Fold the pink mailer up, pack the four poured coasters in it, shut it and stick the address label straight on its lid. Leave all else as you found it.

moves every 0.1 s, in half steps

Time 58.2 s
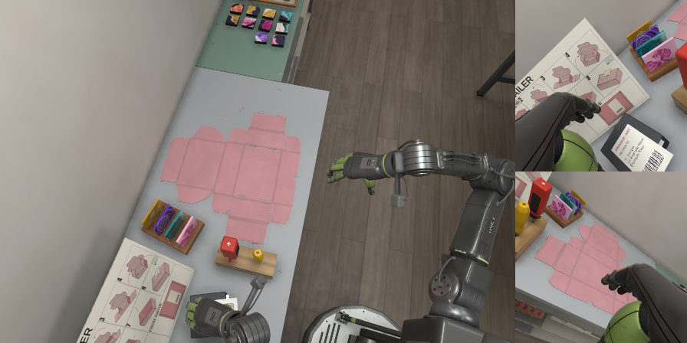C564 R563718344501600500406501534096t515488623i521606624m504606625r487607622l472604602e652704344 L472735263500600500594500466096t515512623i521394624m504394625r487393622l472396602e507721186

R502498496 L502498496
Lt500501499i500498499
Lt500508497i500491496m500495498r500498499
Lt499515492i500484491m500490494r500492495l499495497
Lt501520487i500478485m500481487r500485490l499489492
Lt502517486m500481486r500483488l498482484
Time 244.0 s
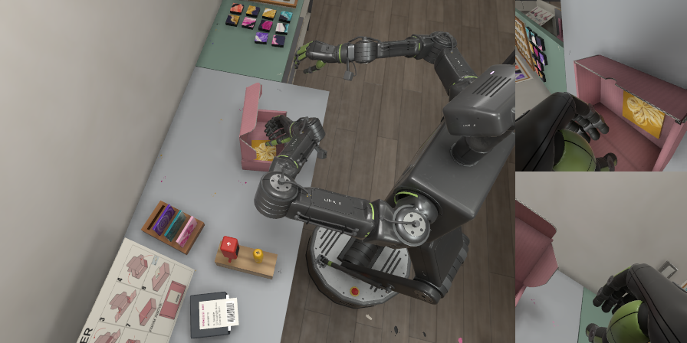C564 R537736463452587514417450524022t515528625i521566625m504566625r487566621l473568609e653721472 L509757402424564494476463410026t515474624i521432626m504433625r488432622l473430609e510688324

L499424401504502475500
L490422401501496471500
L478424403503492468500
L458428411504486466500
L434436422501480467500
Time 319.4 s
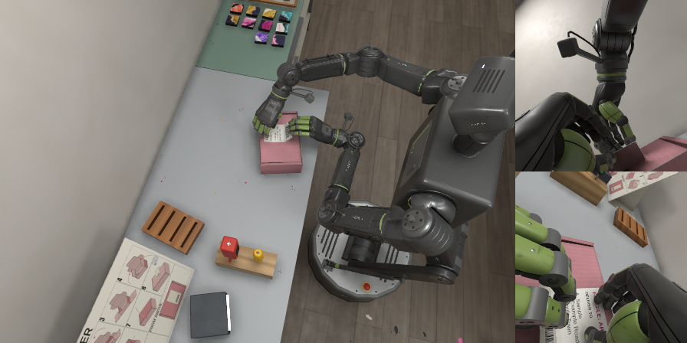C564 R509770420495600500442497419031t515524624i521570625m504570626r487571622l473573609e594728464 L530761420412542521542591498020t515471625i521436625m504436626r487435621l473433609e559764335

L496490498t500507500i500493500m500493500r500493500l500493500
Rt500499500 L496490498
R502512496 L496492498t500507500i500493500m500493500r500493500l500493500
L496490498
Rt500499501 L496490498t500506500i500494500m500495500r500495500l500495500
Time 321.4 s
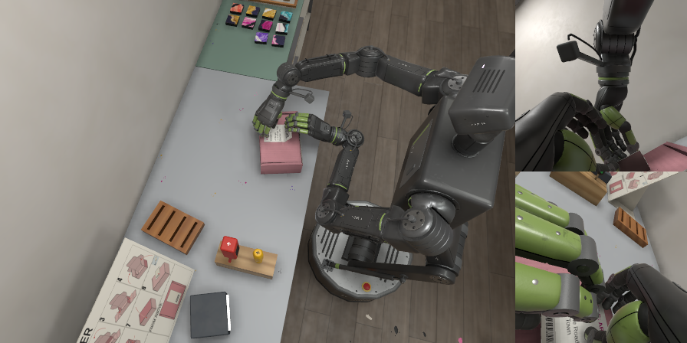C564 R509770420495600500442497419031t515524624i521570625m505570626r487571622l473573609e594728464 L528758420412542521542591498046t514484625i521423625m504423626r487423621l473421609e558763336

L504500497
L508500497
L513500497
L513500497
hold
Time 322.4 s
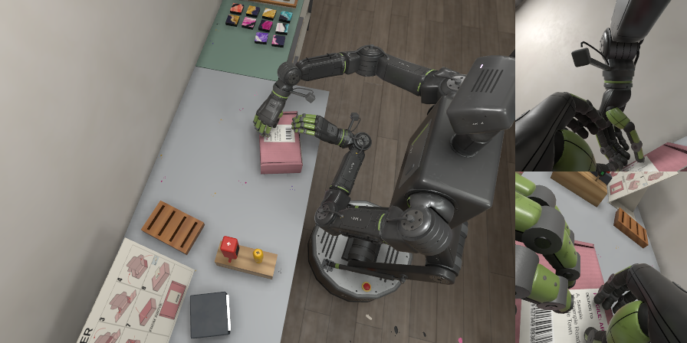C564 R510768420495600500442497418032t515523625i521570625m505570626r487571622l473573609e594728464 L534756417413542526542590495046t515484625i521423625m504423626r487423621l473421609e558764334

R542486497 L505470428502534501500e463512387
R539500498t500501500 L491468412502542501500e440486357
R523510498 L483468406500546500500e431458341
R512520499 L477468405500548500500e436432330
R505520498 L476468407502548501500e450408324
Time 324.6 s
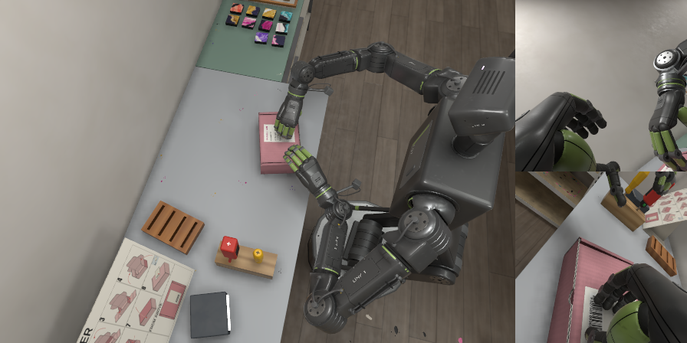C564 R528770421495600500467499406030t514524624i521569625m504570625r487570622l473573609e604730471 L529743380448542575530590470046t515484625i521423625m504423626r487423621l473421609e542736263

Rt501499501m500501500
Ri500502501
R504514502 L502498501
Rt502499501
Ri500503500
R503502504
R504478506500502500500
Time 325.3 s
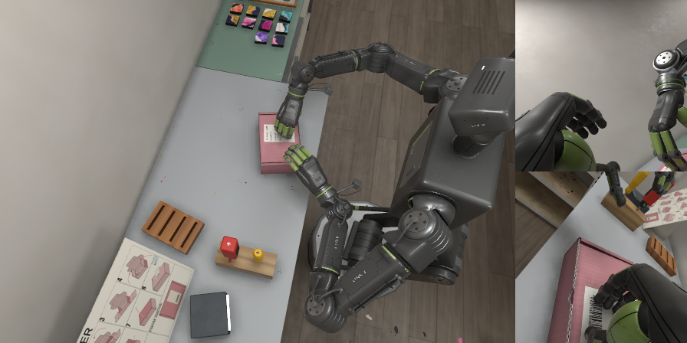C564 R528770421495600500467499406030t515525625i521571626m504571625r487570622l473573609e604730471 L529742381448542575530590470046t515484625i521423625m504423626r487423621l473421609e542736264

R504456522497506501500t502485500i500513500m500511500r500511500l500509500
R504442549499512502500t500481499i500518500m500517500r500517500l500516501e516468522
R505442574500516500500t499484499i500515500m500516500r500516500e523464525
R506444590500518500500r500509500e528468523
R505448599500520500500l500503499e528472521
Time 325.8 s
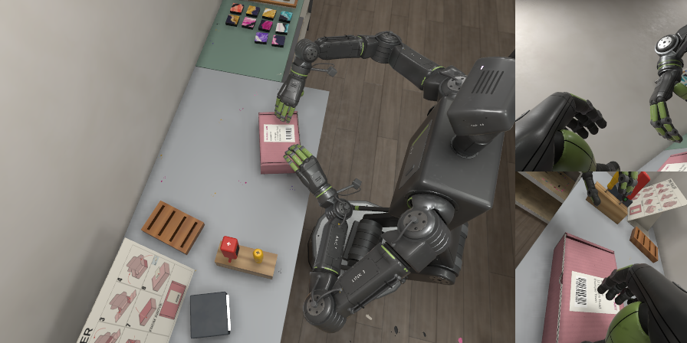C564 R528757436495600501457498410067t516506624i521589626m504588625r487588622l473588610e610722476 L529742381448542575530591470046t515484625i521423625m504423626r487423621l473421609e542736264

R504448603500522500500e524470519
R505448601500522500500
R505446601500522500500
R504458576500518500500
R502478535
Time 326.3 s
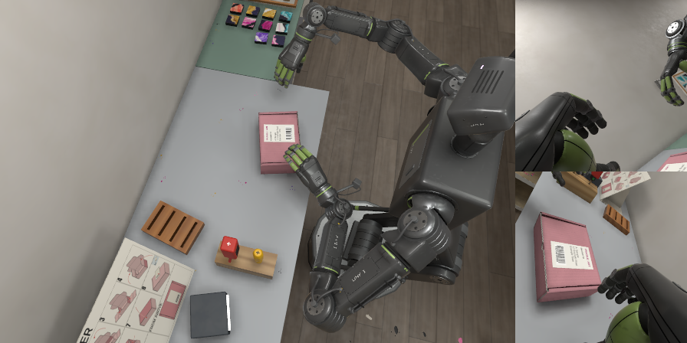C564 R528744463495600501440497420069t515505624i521589626m504589625r487589622l473590609e615715480 L529742381448542575530590470046t515484625i521423625m504423626r487423621l473421609e542736264

hold
hold
hold
hold
R484514447500514500500t500499500i500501500m500501500r500502500l500502499
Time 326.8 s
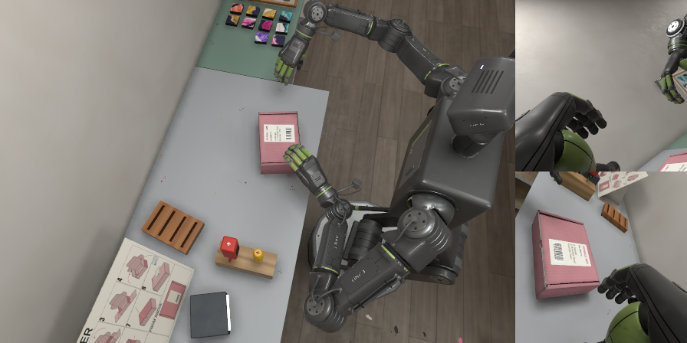C564 R528744464495600501439498421069t515505624i521589626m504589625r487589622l473590609e615715480 L529742381448542575530590470046t515484625i521423625m504423626r487423621l473421609e542736264

R469530399498530499500
R463536375496536498500e478520486
R463534375496536498500e466512483
R467540384498532499500l499503499
R474546397497528501500
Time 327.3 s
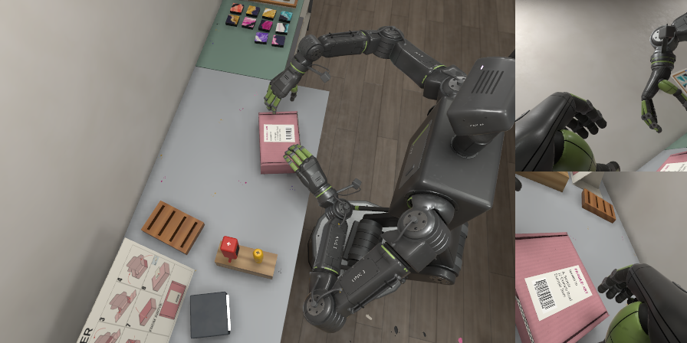C564 R519754434497600501418498442070t515504624i521590626m504589625r487590622l473589609e608719476 L529743381448542575530590470046t515484625i521423625m504423626r487423621l473421609e542737264

R485554418497518501500
R497560445
R502554470
R503542486
R503534495
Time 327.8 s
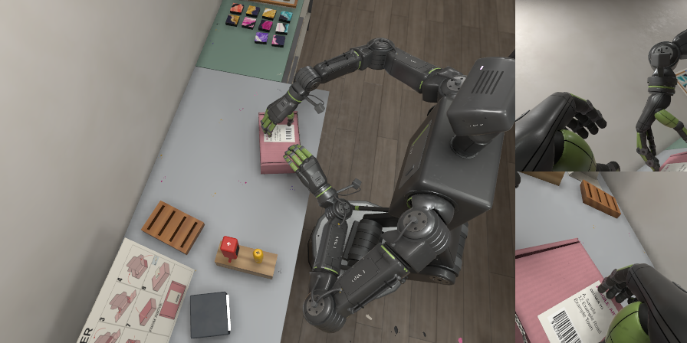C564 R517768420497600500414497449071t515504624i521590626m504589625r487590622l473590609e604727472 L529742381448542575530590470046t515484625i521423625m504423626r487423621l473421609e542736264

R503528499
R502516501
Rm500502500
hold
hold
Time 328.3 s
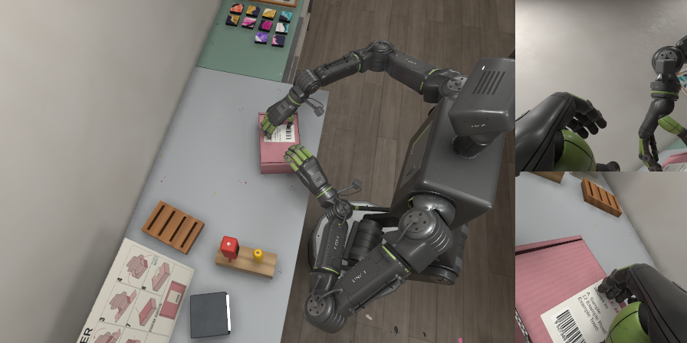C564 R517770420496600500414496449070t515503624i521590626m504588625r487590622l473590609e604728471 L529742381448542575530591470046t515484625i521423625m504423626r487423621l473421609e542736264

R505492503m500503501
R505472507t499498501i500503500m500505501r500502500l500504498
R507454522500496500500t499498500
R515448541499492502500t500498500m500501500r500502500
R522450563499490502500
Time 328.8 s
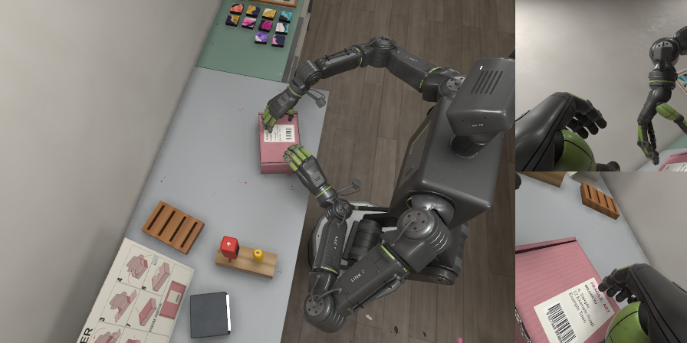C564 R518764423497600500415497447076t515502625i521592626m504593626r487592622l473591609e606725474 L529743381449542575530590470046t515484625i521423625m504423626r487423621l473421609e542736264

R523454579500486500500
R523456586500484500500
R523456586500486500500e528472519
R523454583500486500500
R523454583500484500500
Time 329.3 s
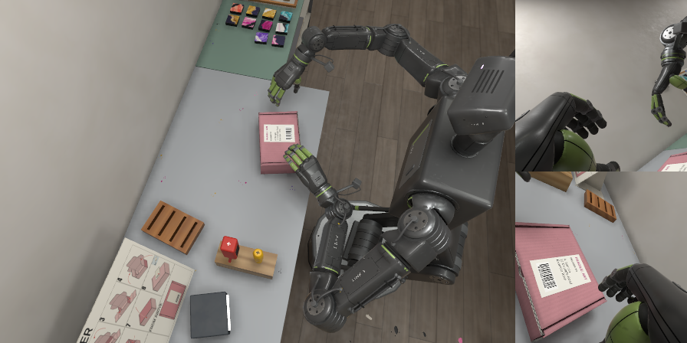C564 R524751448496600499423497436076t515501624i521592626m504593626r487593622l474591609e615718480 L529742381448542575530591470046t515484625i521423625m504423626r487423621l473421609e542736264

R524456584500484500500
R524460577501486498500
R515474546
hold
hold
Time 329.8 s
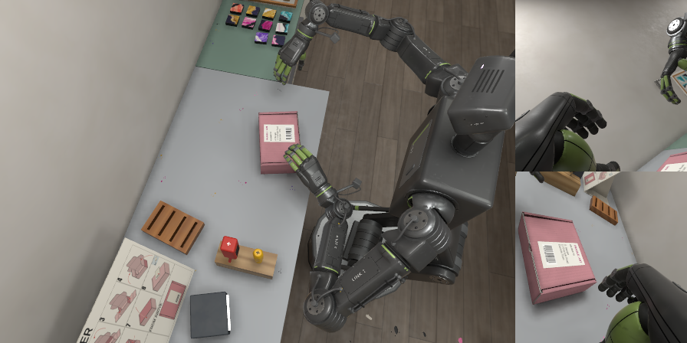C564 R528743463497600498430497429076t515501624i521592626m504593626r487593622l474591609e616714481 L529742381448542575530590470046t515484625i521423625m504423626r487423621l473421609e542736264

R501498498502500501500
R501498498
hold
hold
hold
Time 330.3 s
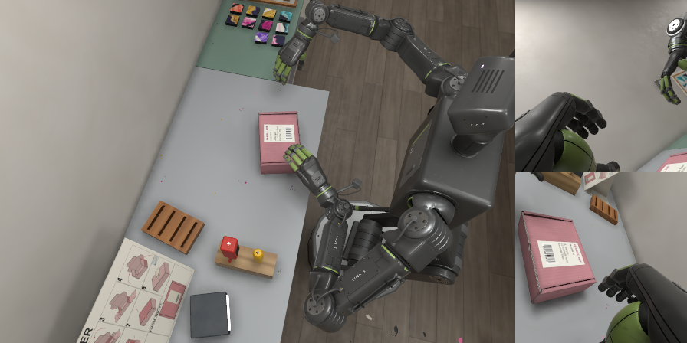C564 R528743463497600499430497429076t515501624i521592626m504593626r487593622l474591609e616714481 L529742381448542575530590470046t515484625i521423625m504423626r487423621l473421609e542736264

hold
hold
hold
hold
hold
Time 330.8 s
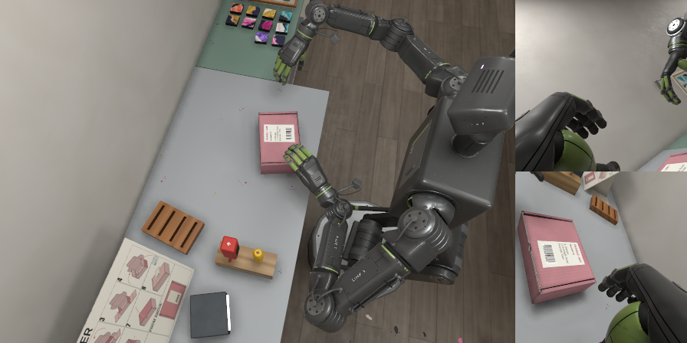C564 R528743463497600499430497429076t515501624i521592626m504593626r487593622l474591609e616714481 L529742381448542575530590470046t515484625i521423625m504423626r487423621l473421609e542736264

done
